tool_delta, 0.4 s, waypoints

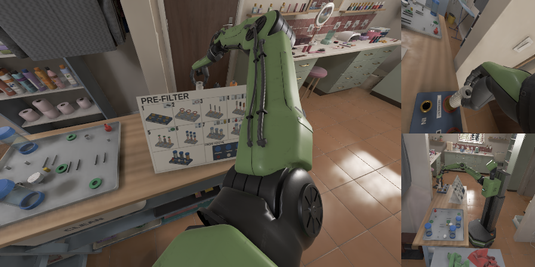R -5 352 667, 0 100 0, -95 0 32, 30, tips 14 25 124, 24 69 125, 6 70 125, -10 43 55. Base. Head -49 48. Camera 514, 0 75 66, 100 0 0

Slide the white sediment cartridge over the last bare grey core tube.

R501500526500500505485t501517496i499493498m500490497r500500500 B500500500 E500500
